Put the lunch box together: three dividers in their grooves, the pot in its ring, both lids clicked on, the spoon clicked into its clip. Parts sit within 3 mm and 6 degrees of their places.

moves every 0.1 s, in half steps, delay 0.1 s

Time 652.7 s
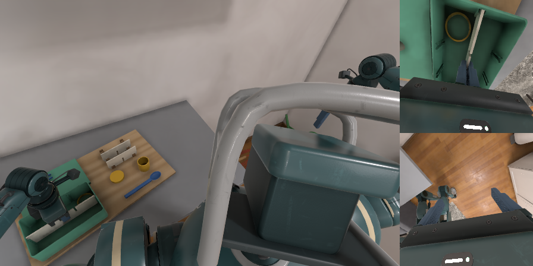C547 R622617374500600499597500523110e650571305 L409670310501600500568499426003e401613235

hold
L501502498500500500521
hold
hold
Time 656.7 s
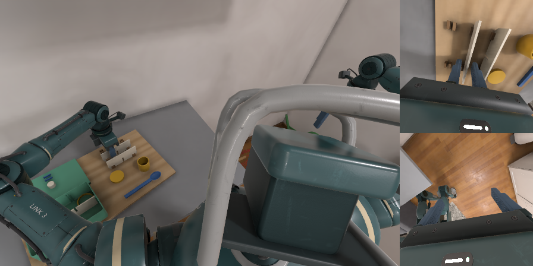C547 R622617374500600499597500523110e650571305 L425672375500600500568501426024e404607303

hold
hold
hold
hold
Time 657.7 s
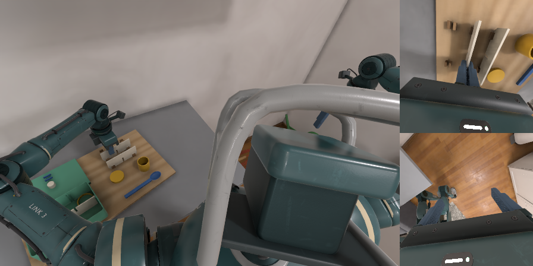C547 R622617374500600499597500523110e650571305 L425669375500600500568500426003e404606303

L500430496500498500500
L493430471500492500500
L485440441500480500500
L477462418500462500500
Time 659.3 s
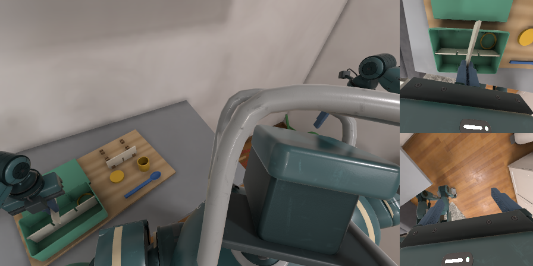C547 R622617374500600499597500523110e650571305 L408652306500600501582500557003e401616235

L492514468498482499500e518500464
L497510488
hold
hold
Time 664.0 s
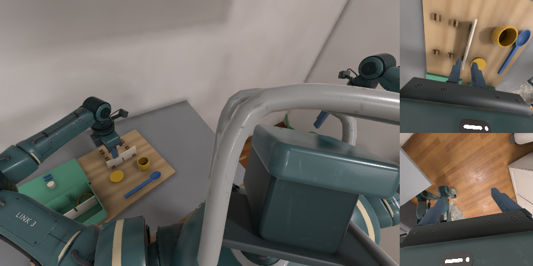C547 R622617374500600499597500523110e650571305 L432660366500600500569500427024e401603296

hold
hold
hold
hold
L500514500
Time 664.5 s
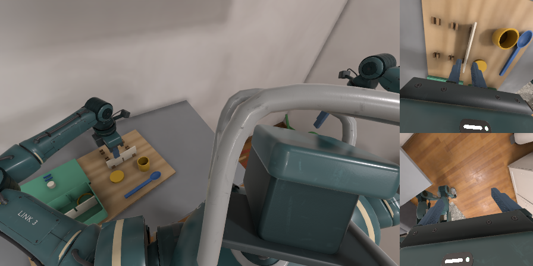C547 R622617374500600499597500523110e650571305 L433661366500600501567501426024e401603298

L499528502
L500538500e502504505
L500540500e502506505
L500532500
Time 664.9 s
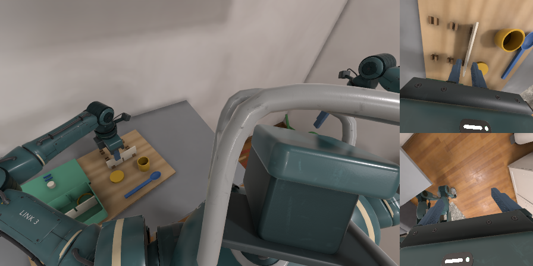C547 R622617374500600499597500523110e650571305 L433666366500600500568501426024e401604298

L500524500
hold
hold
L500500500498500499476
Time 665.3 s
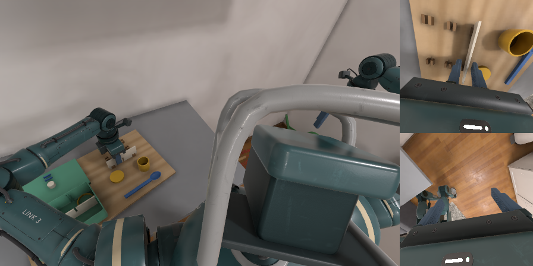C547 R622617374500600499597500523110e650571305 L433672367500600501568501426024e402606298

hold
L500500500500500500500
hold
hold
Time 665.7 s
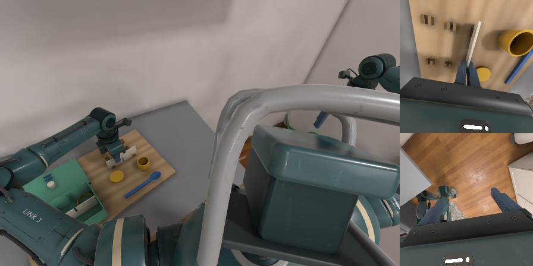C547 R622617374500600499597500523110e650571305 L433672367500600500568500426004e402606299

hold
L500500500
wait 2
L500484500
L500464500
L500444500
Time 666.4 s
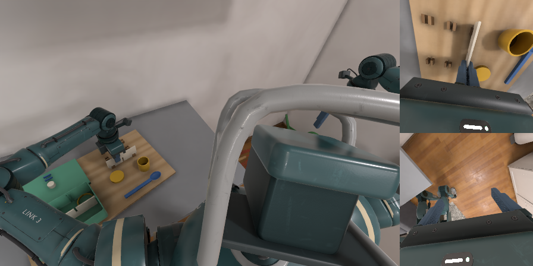C547 R622617374500600499597500523110e650571305 L433670367500600500568500426003e402606298

L499432497500498500500
L496434481500490500500
L490444463500478500500
L486462443500460500500
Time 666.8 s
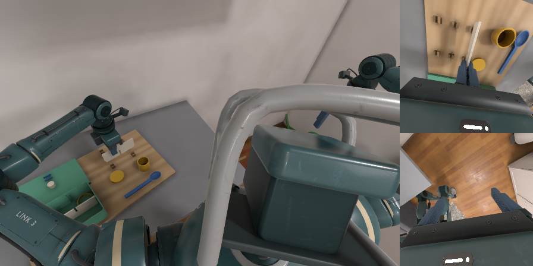C547 R622617374500600499597500523110e650571305 L432657365500600501570501429003e401602296

L482478433498444499500
L482490428498436499500e481502430
L481496426498436499500e484504427
L482500426500436500500
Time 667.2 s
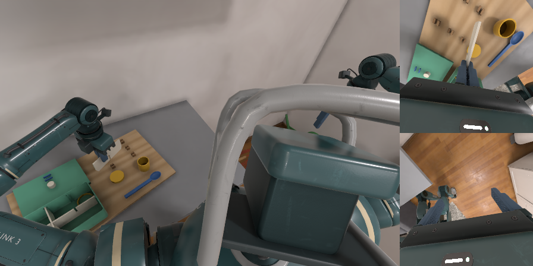C547 R622617374500600499597500523110e650571305 L429651351500600501592500460003e397601283

L481500426500434500500
L481500426498434499500
L482500426498434499500
L482500426500434500500
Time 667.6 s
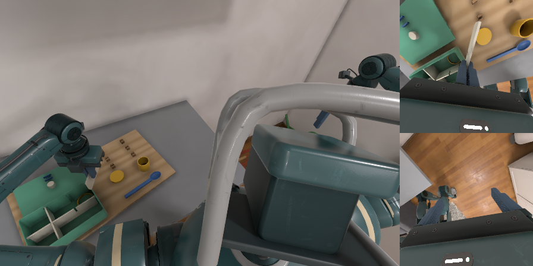C547 R622617374500600499597500523110e650571305 L424651335500600501600500508003e395605265

L480502427500436500500
L481504430498442499500
L484506434498448499500
L489512451497466501500
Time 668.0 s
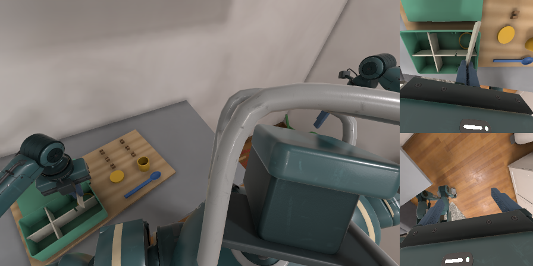C547 R622617374500600499597500523110e650571305 L420652319500600501584499554003e397610248

L492514473499484502500e511518470
L496510489500494500500
hold
L500500500
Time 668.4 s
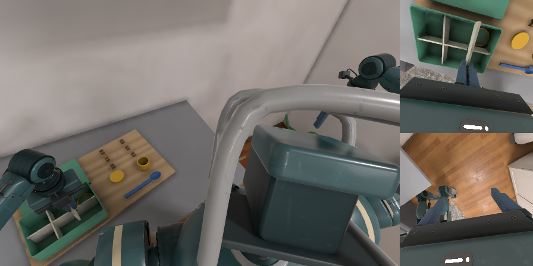C547 R622617374500600499597500523110e650571305 L418654311500600501574500567003e399614240

hold
hold
L500512500
L500522500
L500526500
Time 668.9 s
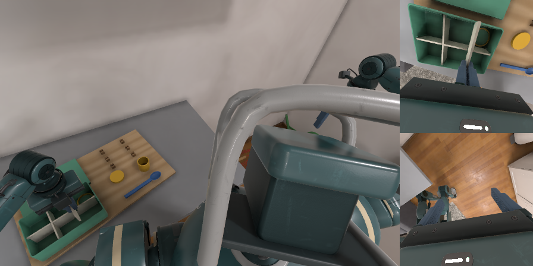C547 R622617374500600499597500523110e650571305 L418656311500600501574500567003e399614239

L502526501500498500500
L500530500
L500536500
L500540500
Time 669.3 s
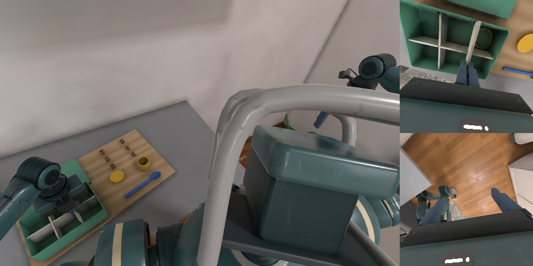C547 R622617374500600499597500523110e650571305 L418662311500600500573500568003e400614239

L500540500
L500534500
L498524499
L500512500
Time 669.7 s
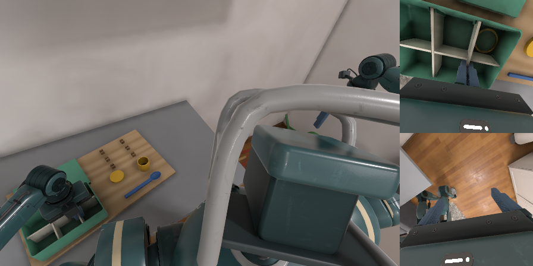C547 R622617374500600499597500523110e650571305 L418670312500600500574500568003e400613238

hold
hold
L501502498500500500521
hold
L500502500
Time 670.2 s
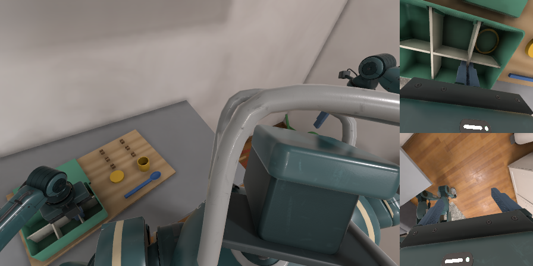C547 R622617374500600499597500523110e650571305 L418671311500600500574500568007e400613238

hold
hold
hold
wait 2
L500478500
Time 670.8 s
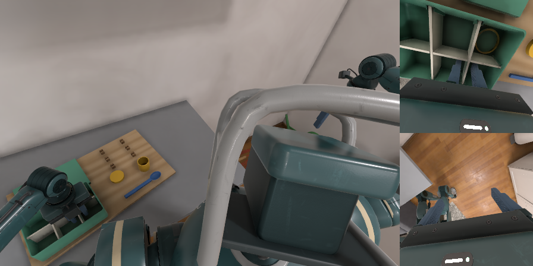C547 R622617374500600499597500523110e650571305 L418671311500600500574500568024e400613238

L503454503
L516444523
L532448545500502500483
L550466566500506500500
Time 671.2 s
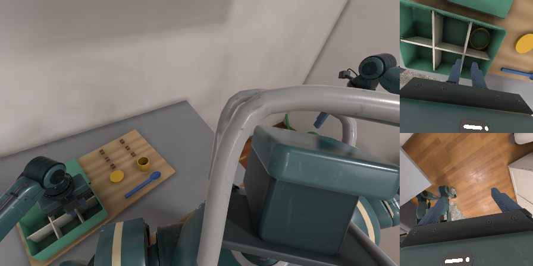C547 R622617374500600500597500523110e650571305 L421662315500600501574500568024e399612241

L561486580500508500500
L565496586500512500500e489466622
L567500587500514500500e501464625
L567500587500516500500e513466624
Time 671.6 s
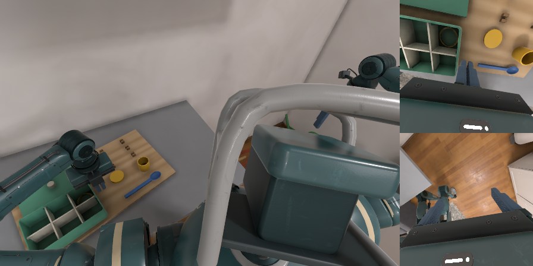C547 R622617374500600499597500523110e650571305 L432658330500600500578500563004e395606264

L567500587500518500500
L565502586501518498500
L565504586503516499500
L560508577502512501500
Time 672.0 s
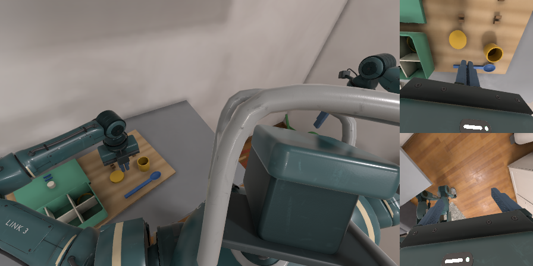C547 R622617374500600499597500523110e650571305 L449659351500600500586500551004e399600291

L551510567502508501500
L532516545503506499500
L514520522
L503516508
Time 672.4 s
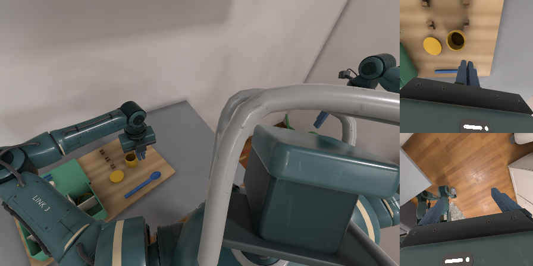C547 R622617374500600499597500523110e650571305 L458661363500600500589500546004e407600307

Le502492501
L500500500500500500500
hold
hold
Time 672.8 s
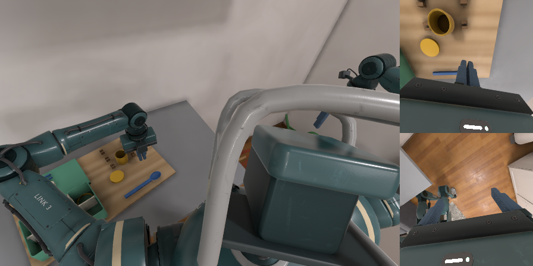C547 R622617374500600499597500523110e650571305 L459663364500600500589500546004e408600308

hold
L485500504
L467498510
L450498515
L440500517
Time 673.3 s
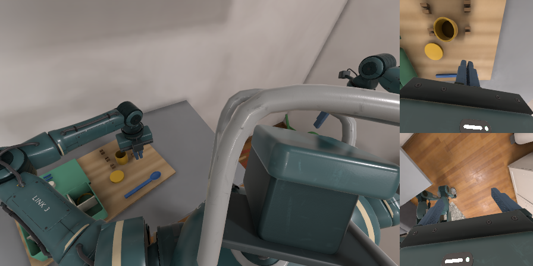C547 R622617374500600499597500523110e650571305 L454662365500600500589500546004e407600307

L440502517
L447500516
L462500512500500500500
L477500507
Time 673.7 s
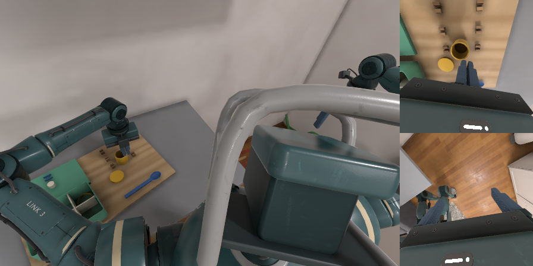C547 R622617374500600499597500523110e650571305 L442662369500600500589500546004e405601303

L488500503
hold
hold
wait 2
L489500504
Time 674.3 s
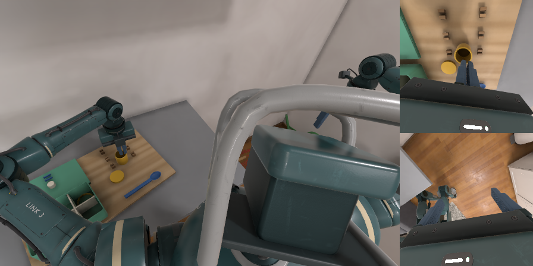C547 R622617374500600499597500523110e650571305 L439663369500600500589500546004e404602303

L482500507
L482502505
L488502503
hold
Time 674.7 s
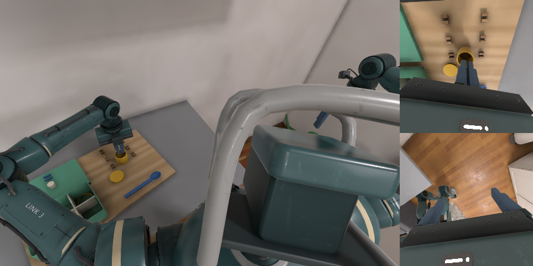C547 R622617374500600499597500523110e650571305 L436663370500600500589500546004e404602302

L497500501
hold
hold
hold
L500522500
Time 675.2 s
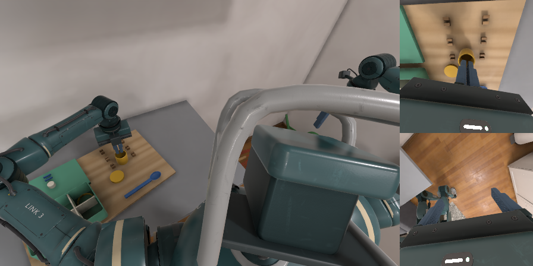C547 R622617374500600499597500523110e650571305 L436663371500600500589500546004e404602302

L502542501
L502546501
L500534500500500500512
L500518500
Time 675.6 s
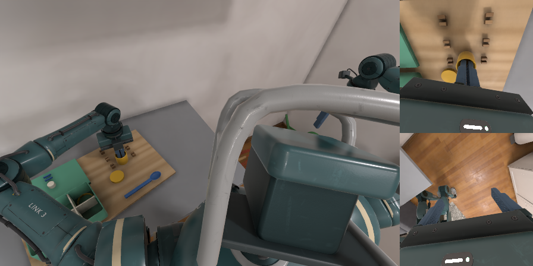C547 R622617374500600499597500523110e650571305 L436671371500600500589500546004e404605303

hold
hold
hold
hold
L500484500e498486495
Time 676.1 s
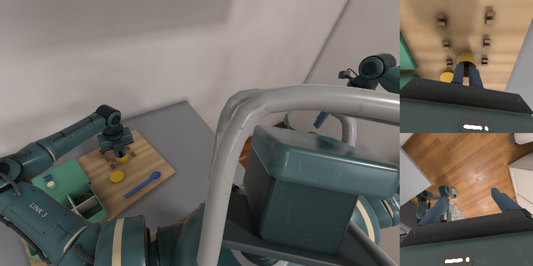C547 R622617374500600499597500523110e650571305 L436672371500600500589500546013e404606303

L498464499
L497442492500502500500
L491428481500504500500
L478430455500508500500
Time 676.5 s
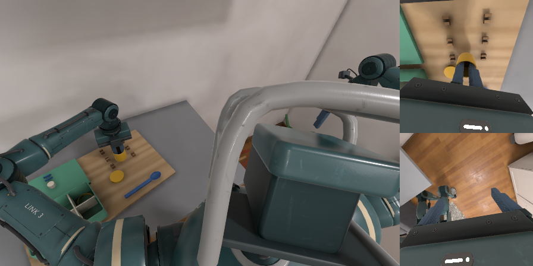C547 R622617374500600499597500523110e650570305 L435663369500600500589500545013e403602302

L466444428500512500500
L458466411500516500500
L456484406498520499500
L454496401498520499500
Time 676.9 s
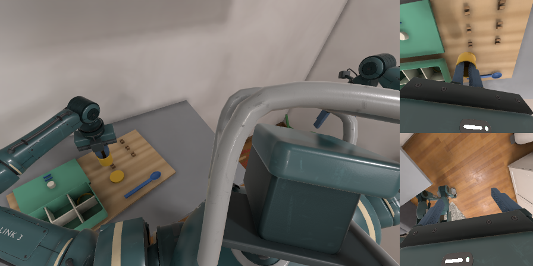C547 R622617374500600499597500523110e650570305 L429653356500600501593500538013e398601287

L454502401498518499500
L457504409498516499500
L464504423498512499500
L476508446500506500500
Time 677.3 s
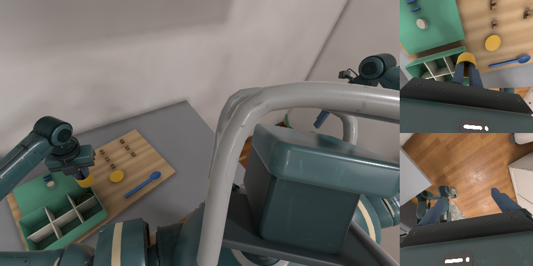C547 R622617374500600499597500523110e650570305 L418652333501600501597499524013e395606264

L485512469
L493510486497502501500
hold
L500500500500500500500
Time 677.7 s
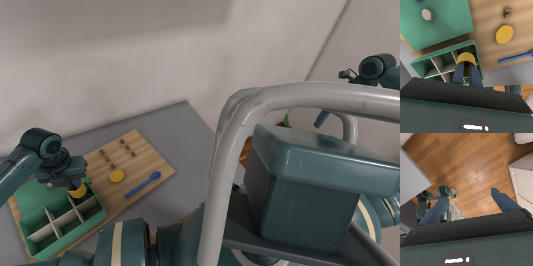C547 R622617374500600499597500523110e650570305 L415654327500600500598500521013e395608255

hold
hold
hold
L502516501
L502534501
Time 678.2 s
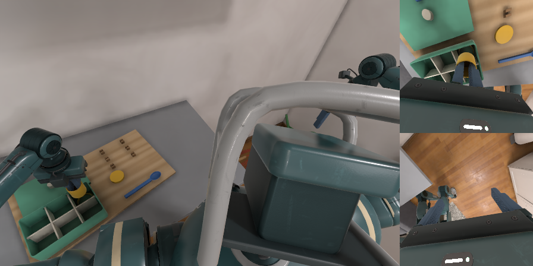C547 R622617374500600499597500523110e650570305 L415654327500600501598500522013e395608255

L502544501497500501500
L500546500
L500544500500500500500
L500538500
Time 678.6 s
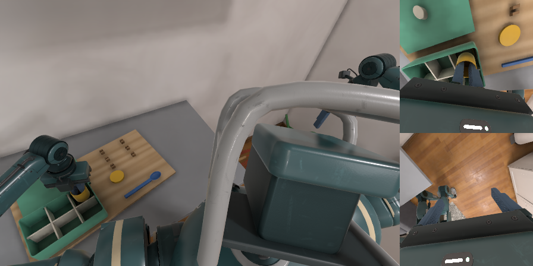C547 R622617374500600499597500523110e650570305 L416663327500600499598500521013e395609255

L500526500
L499518502
L500516500
L500514500
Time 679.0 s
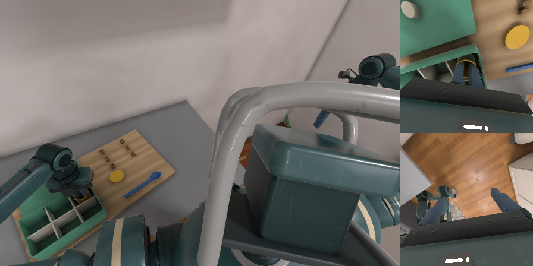C547 R622617374500600499597500523110e650570305 L415669327500600500598500522013e395609255

hold
L500502500
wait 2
L500502500500500500494
hold
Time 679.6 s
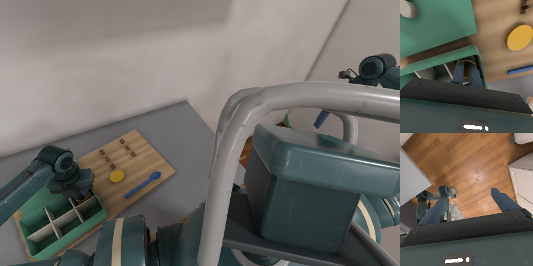C547 R622617374500600499597500523110e650570305 L415671327500600500598500521013e395609255

hold
hold
hold
hold
L500480500
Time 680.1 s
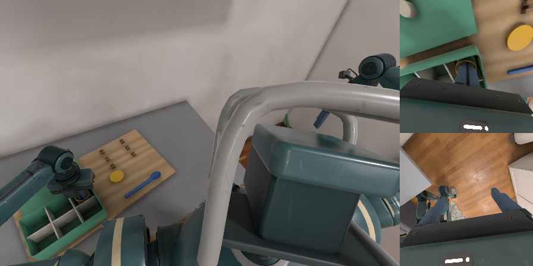C547 R622617374500600499597500523110e650570305 L415671327500600500598500521004e395609255

L501458503
L513444515
L528444530500500500540
Re498500499 L545462551500500500540e497478566
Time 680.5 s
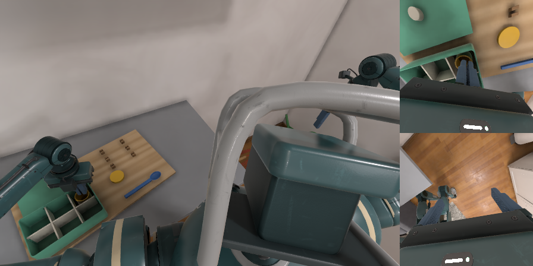C547 R622617374500600499597500523110e650570305 L417662329500600500598500521004e395609256

L558484567500500500540
L563500574500500500540
L563512570501500498534
L547530552
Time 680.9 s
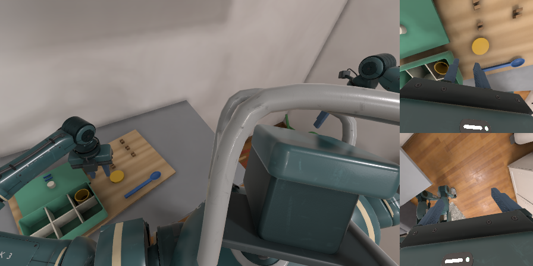C547 R622617374500600499597500523110e650570305 L430659344500600500598500521039e395604274

L528546530
L511544514
L502532505
L500516500
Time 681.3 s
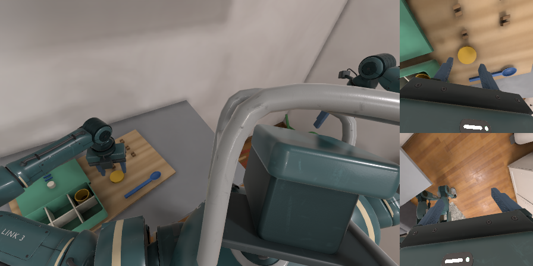C547 R622617374500600499597500523110e650570305 L436667350500600500598500522060e397604285

hold
hold
L500500500
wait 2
L500518500
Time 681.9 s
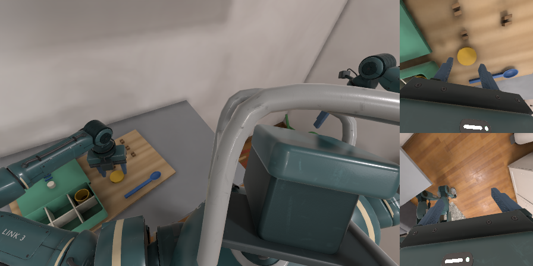C547 R622617374500600499597500523110e650570305 L436669350501600501598499521060e397605285

L500536500e503500508
L500538500e500502504
L502526501
L501516498
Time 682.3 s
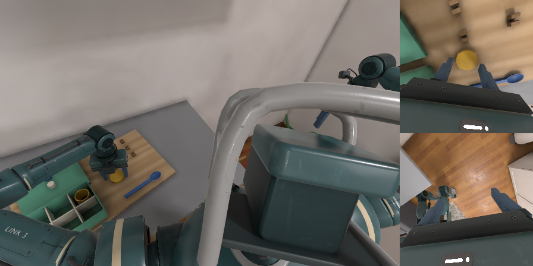C547 R622616374500600499597500523110e650570305 L436675350501600500598499521060e397606286

hold
hold
L500500500500500500460
L500500500500500500460
L500500500500500500460
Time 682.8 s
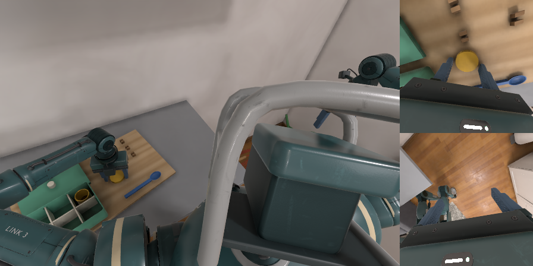C547 R622617374500600499597500523110e650570305 L436677350501600501598499521060e397606286

L500500500500500500460
L500500500500500500490
L500500500500500500490
L500500500500500500490
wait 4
L500484500
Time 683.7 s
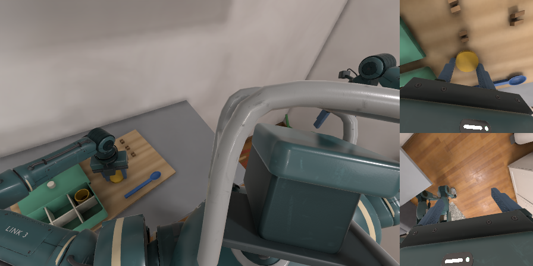C547 R622617374500600499597500523110e650570305 L436677350501600501598499522049e397606286

L500464500
L497444497500502500500
L490434489499506502500
L474432471500512500500
